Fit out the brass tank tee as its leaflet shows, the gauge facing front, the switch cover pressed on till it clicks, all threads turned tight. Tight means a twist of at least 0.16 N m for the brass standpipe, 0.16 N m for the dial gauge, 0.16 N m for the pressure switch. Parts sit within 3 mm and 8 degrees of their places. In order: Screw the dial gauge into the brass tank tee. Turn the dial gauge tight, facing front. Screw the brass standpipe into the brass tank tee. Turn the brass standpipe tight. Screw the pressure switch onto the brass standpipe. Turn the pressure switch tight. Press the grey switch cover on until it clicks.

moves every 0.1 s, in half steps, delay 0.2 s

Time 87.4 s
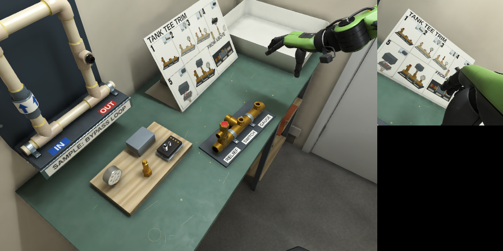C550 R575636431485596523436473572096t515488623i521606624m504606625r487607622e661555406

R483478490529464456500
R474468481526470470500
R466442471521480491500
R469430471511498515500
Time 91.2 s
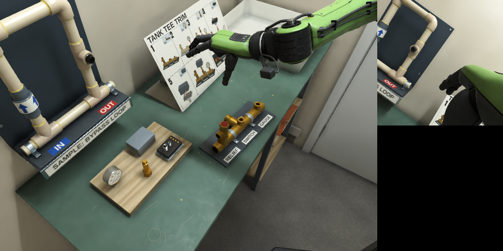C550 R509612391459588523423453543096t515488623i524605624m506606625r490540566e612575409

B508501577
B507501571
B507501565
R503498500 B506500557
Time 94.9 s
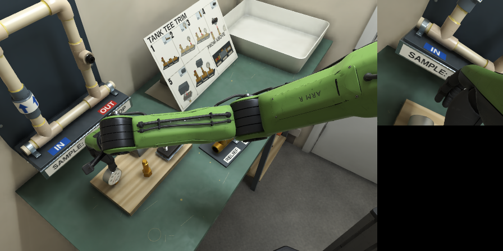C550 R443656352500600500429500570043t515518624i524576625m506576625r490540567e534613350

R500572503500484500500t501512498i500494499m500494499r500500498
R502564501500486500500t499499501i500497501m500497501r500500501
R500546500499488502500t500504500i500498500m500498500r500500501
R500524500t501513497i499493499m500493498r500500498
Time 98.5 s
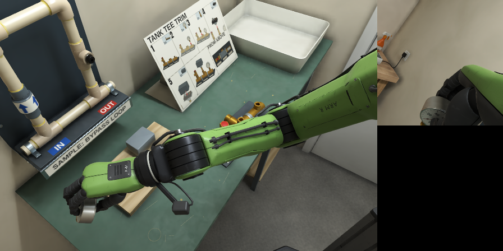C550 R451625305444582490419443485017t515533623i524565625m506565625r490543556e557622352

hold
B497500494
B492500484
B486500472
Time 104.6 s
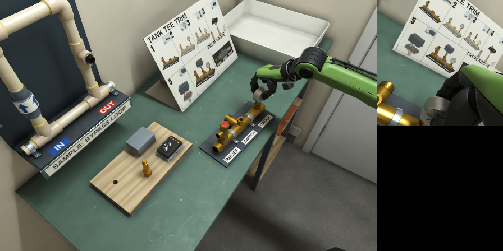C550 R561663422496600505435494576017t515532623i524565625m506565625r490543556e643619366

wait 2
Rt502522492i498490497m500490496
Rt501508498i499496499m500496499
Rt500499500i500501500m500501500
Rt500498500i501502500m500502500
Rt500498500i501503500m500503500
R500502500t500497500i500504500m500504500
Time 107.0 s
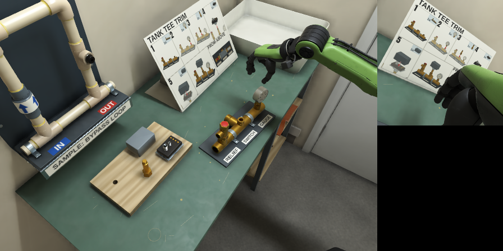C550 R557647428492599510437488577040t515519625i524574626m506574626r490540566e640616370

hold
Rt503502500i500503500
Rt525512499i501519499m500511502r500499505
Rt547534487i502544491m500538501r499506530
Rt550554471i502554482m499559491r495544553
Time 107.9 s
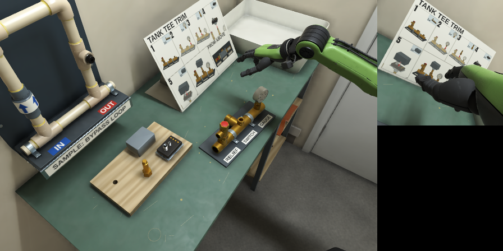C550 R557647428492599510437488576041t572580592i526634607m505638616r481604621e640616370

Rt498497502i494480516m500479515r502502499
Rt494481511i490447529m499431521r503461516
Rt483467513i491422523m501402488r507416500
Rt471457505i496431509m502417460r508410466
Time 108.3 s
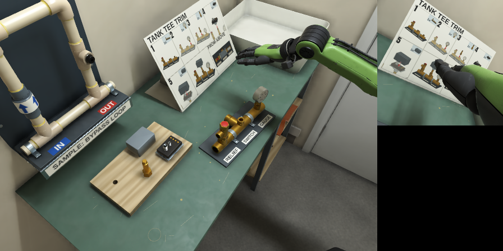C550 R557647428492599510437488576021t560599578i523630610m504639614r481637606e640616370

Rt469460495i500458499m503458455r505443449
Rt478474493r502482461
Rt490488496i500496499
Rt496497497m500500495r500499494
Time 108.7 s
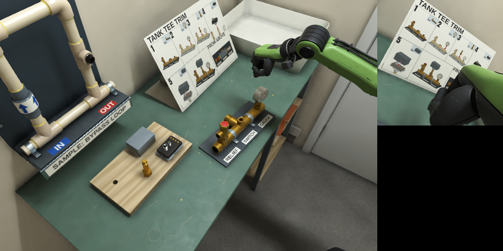C550 R557647428492599510437488576000t530553585i517552626m506544582r489541576e640616370

R500512500t498498499i500497499m500500495r500500497
R499540502500498500500i501497499
R499562502500496500500t498499499
R500566500500496500500
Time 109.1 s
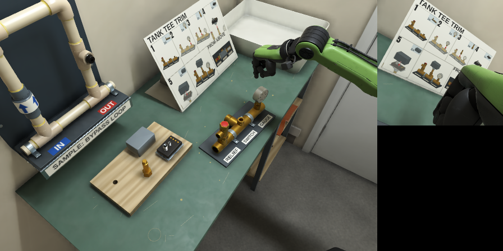C550 R557649428492599510437488576000t523545582i517550625m506543575r490540566e640616370

R504550501
R512526501
R518506503500502500500
R522500503500504500500
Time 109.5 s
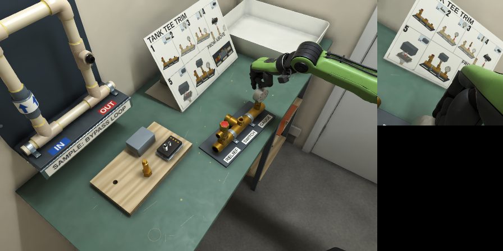C550 R557660428492599509435488575000t521544581i518548625m506543574r490540566e641617368

R518500506500504500500
R510500503
hold
hold
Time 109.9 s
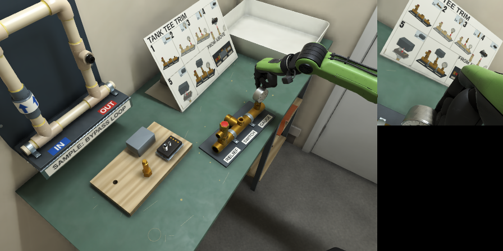C550 R561661429492599510437488577000t521545581i518548625m506543574r490540566e644618369

R514500498500502500500
R527500493500504500500
R533500482
R530500472500500500500
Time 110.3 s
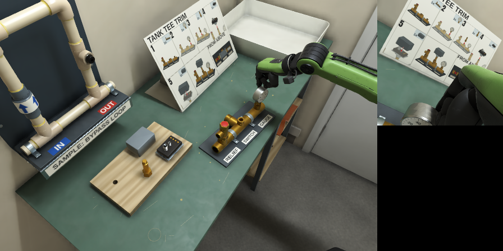C550 R563661429492599510438488577000t521545581i518549625m506543574r490540566e645618369

R519502462500496500500i500495499
R506500457500492500500
R489500457500490500500i500497499
R474500464500488500500i500498499
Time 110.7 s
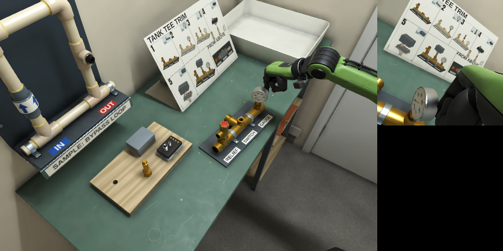C550 R568661423492599510437487576000t521545581i517550625m506543574r490540566e652622366

R461502475500490500500
R457500489500490500500
R456500503i500501500
R461500517
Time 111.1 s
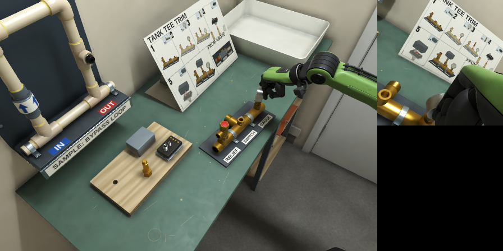C550 R563661417491599509431487572000t521544580i518544623m506543574r490540566e651623363

R472500529500502500500i499502501
R482500536500504500500t500501500i499503501
R497500542500508500500
R510500541500510500500i499504501
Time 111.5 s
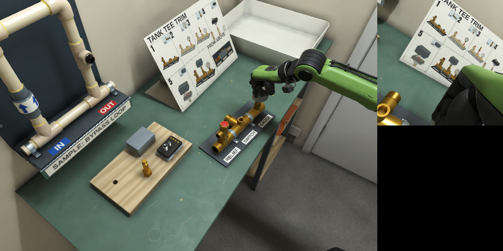C550 R556661421491599509430488571000t521543580i518544623m506543574r490540566e643620364

R526500536500510500500
R536500526500510500500i499505502
R542502510500508500500i499505502
R542500496500506500500i499505502
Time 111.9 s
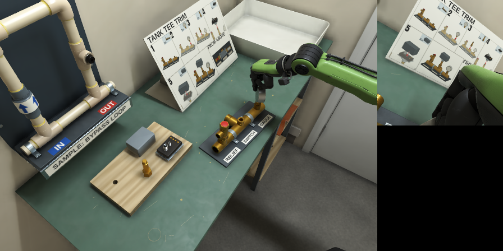C550 R558661428492599509435488575000t521544580i518545624m506543574r490540566e641617368

R538500481i499503501
R531500470
R517502463500496500500i500499500
R505502459500492500500
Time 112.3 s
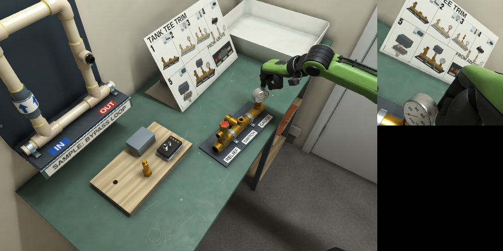C550 R566661427492599510438488578000t521544580i516553626m506543574r490540566e649620368

R487500459500490500500i500495499
R474500464500488500500i501495498
R461500472500488500500i500497499
R456500486500490500500i500499500
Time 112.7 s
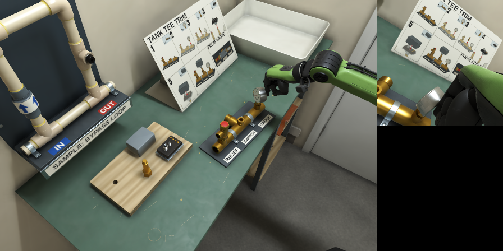C550 R567661419492599509434488574000t521544580i517550625m506543574r490540566e653623364

R454500502500494500500
R460500518
R471502531i499504501
R481502538500504500500
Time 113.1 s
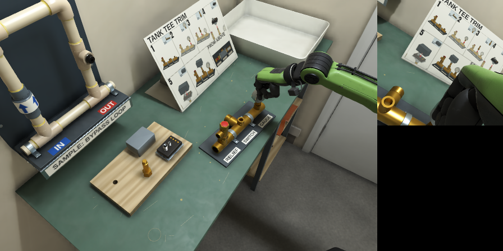C550 R558661417491599509430488570000t521544580i518544623m506543574r490540566e647622362

R498500540500508500500
R511498540500510500500i499502501
R524500535500510500500i499503501
R533500526500510500500
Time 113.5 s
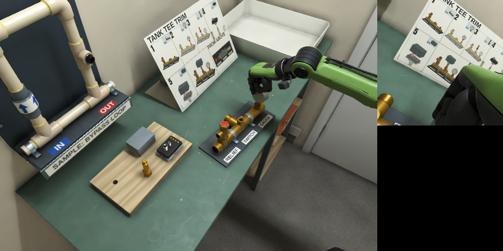C550 R556661425492599509432488573000t521544580i518546624m506543574r490540566e641618366

R542502510500508500500i499502501
R544500497500506500500i499504501
R538500481i499503501
R531500470i499501500
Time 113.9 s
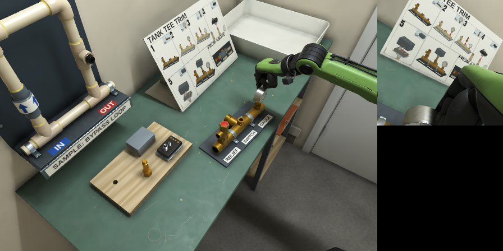C550 R562661429492599510437488577000t521544580i517549625m506543574r490540566e645618368

R517500463500496500500
R505502459500492500500i500497499
R487500459500490500500i500496499
R475500463500488500500
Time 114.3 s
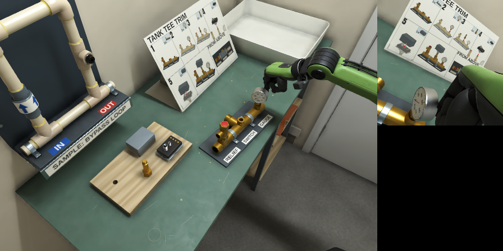C550 R568661423492599510437488576000t521544580i517551626m506543574r490540566e652622366

R463500473500490500500i500498499
R455500488500490500500
R453500504
R460500518
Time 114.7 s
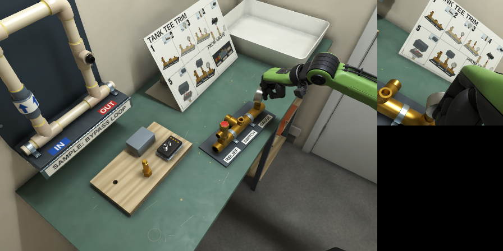C550 R563661417491599509431488572000t521544580i518545623m506543574r490540566e651623362

R471500531i499504502
R482502536500504500500
R498502540500508500500
R511500540500510500500
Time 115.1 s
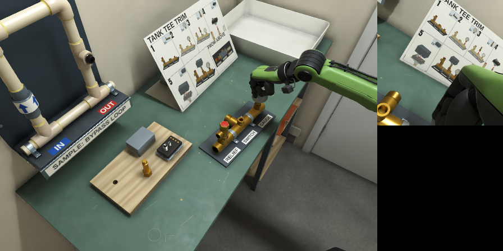C550 R556661421492599509430488570000t521544580i518546624m506543574r490540566e643620364

R521500532500510500500i499503501
R528500523500508500500
R529500511500506500500
R527500504500504500500
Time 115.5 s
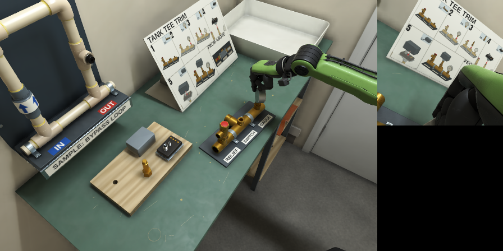C550 R558662428492599509435488575000t521544580i517548625m506543574r490540566e641618368

R521500498500504500500
R518502496i500497499
R515502496
Ri500496499
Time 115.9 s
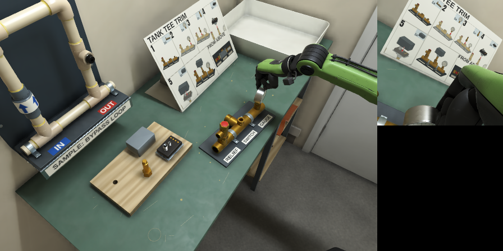C550 R562661429492599510437487577000t521544580i516553626m506543574r490540566e645619368

hold
R508502499i501494498
Ri501492498
Ri501491497
Ri501489497
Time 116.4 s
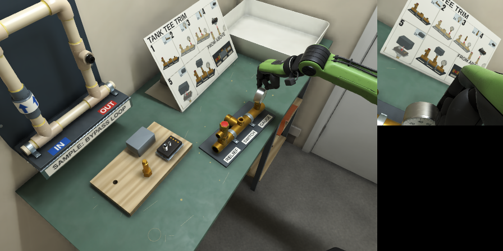C550 R563661428492599510438487577000t521544580i516556627m506543574r490540566e647619368

R508502499
R511502495i502488496
R513502495
R513502495i502487496
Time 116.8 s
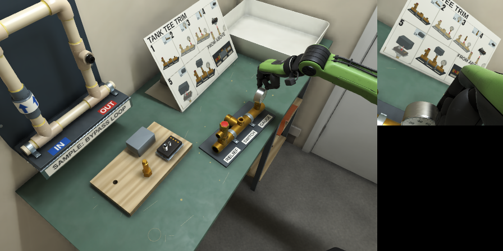C550 R563661428492599510438487577000t521544580i516555626m506543574r490540566e647619368

Ri502486495
Ri502485495
Ri503484495
Ri503484494
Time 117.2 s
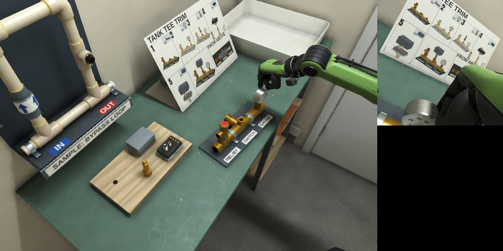C550 R564661428492599510438487577000t521544580i516555626m506543574r490540566e648620368

Ri503482493
Ri502482493
Ri500482493
R503488490498502499500i495484493
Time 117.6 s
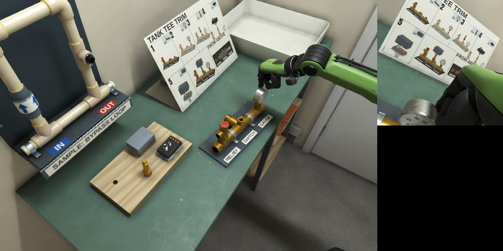C550 R564661429492599510438487577000t521544580i523550626m506543574r490540566e648620368

R495468497i496486494
R494438501503502502500
R500410493507500507500i503487494
R506398475516492516500i500499500
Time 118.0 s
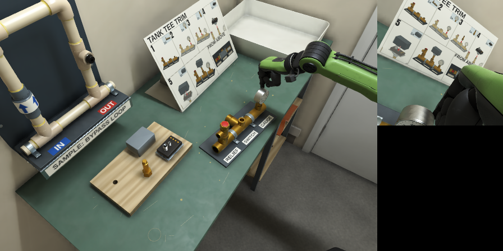C550 R563658430493599510439488578000t521544580i518543623m506543574r490540566e647619369

R510398455527482524500i499506502
R516412440532474530500i499507503
R518426430531470532500
R519444425528470530500i499503501
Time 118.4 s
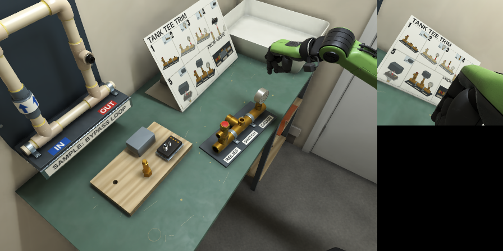C550 R565637424479595523436469570000t521544580i518543623m506543574r490540566e654621369

R518458427523472526500
R511478447513480519500
R503492472
hold
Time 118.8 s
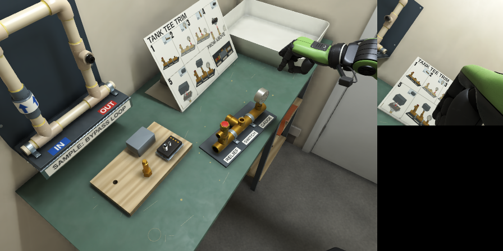C550 R568626410455583533432445549000t521544580i518546624m506543574r490540566e671625365

hold
hold
hold
Ri500502501
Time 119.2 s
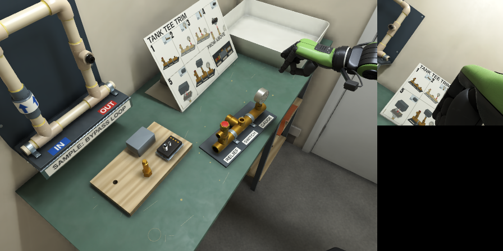C550 R567625408453582532433443547000t521544580i518546624m506543574r490540566e674625364

Rt500500509i499512503m500500505
R500500500t498492529i498530505m499503523
Rt496467543i503547503m499525544
Rt495450534i504547497m500558544
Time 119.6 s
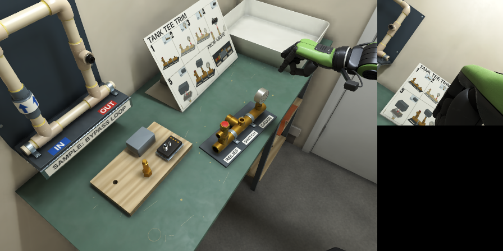C550 R567625408453582532433443547000t521544585i517552626m506543577r490540566e674625363

Rt497456516i507531495m501559527
Rt498470500i505516496m501537507
Rm501516500
hold
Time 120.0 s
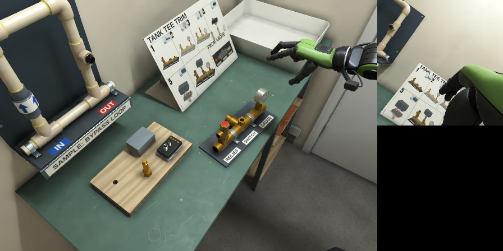C550 R568625408453582532433443547086t516497625i521599626m506598626r490540566e674625363

hold
Rm500501500
B501500502
B506500510
B514500525
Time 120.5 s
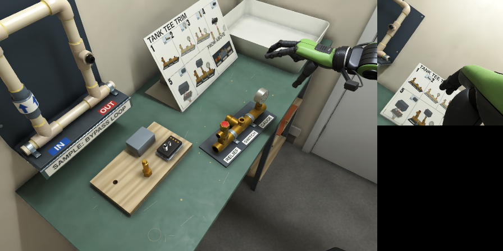C550 R568625408453582532433443547096t515488623i524606624m506607626r490540566e674625363

R496502499 B524501541
R490504500 B532502556
R488504499 B538502566
B542503571
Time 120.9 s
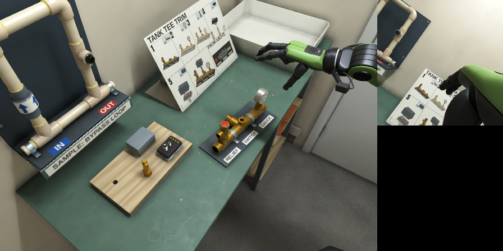C550 R556625404451582529430442543096t515488623i524606624m506607626r490540566e664625366

B544503574
R501498496502500501500 B543503574
B540503568
B535502560
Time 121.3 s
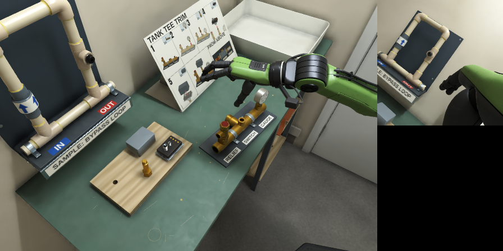C550 R517625384446582519423443528096t515488623i524606624m506607626r490540566e631625369

R503498500500500500500 B528501547
B520501534
R508496503 B511501519
hold
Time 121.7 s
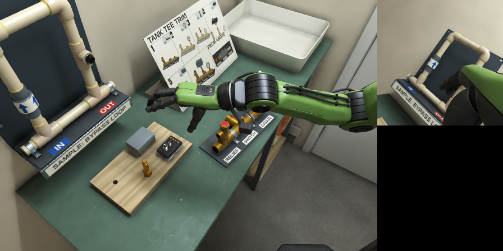C550 R487626361444582509419443513096t515488623i524606624m506607626r490540566e603625366

R508498503
R506498502
hold
hold
